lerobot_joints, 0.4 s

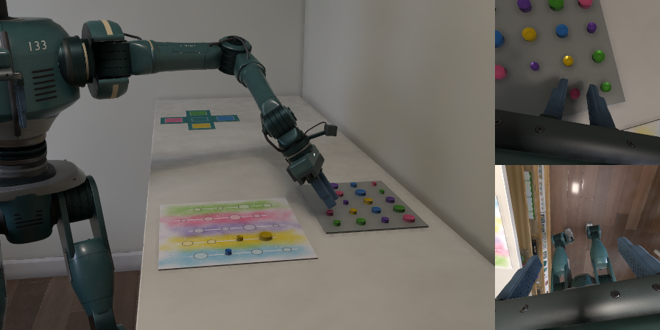R joints 113 28 -85 112 -65 96 -94, 347 -61 281, 0 0 -100, 0 -100 0, 110. L joints 97 92 -119 99 -131 53 75, 418 611 44, 38 43 -82, 75 -66 0, 29. Torso joints 419. Base. Camera 1334 -53 510, -85 42 -33, 45 90 0
{"right_j1.pos": 113.4, "right_j2.pos": 27.8, "right_j3.pos": -85.4, "right_j4.pos": 111.8, "right_j5.pos": -64.9, "right_j6.pos": 96.3, "right_j7.pos": -93.7, "right_grip.pos": 100, "left_j1.pos": 97.1, "left_j2.pos": 91.7, "left_j3.pos": -119.0, "left_j4.pos": 98.8, "left_j5.pos": -130.7, "left_j6.pos": 53.3, "left_j7.pos": 75.3, "left_grip.pos": 26, "t1.pos": 418.6, "forward.pos": 0.0, "left.pos": 0.0, "turn_left.pos": 0.0}

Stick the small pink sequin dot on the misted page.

{"right_j1.pos": 113.4, "right_j2.pos": 27.8, "right_j3.pos": -85.4, "right_j4.pos": 111.8, "right_j5.pos": -64.9, "right_j6.pos": 96.3, "right_j7.pos": -93.7, "right_grip.pos": 100, "left_j1.pos": 94.8, "left_j2.pos": 90.0, "left_j3.pos": -120.5, "left_j4.pos": 97.3, "left_j5.pos": -132.3, "left_j6.pos": 50.4, "left_j7.pos": 78.5, "left_grip.pos": 26, "t1.pos": 418.6, "forward.pos": 0.0, "left.pos": 0.0, "turn_left.pos": 0.0}
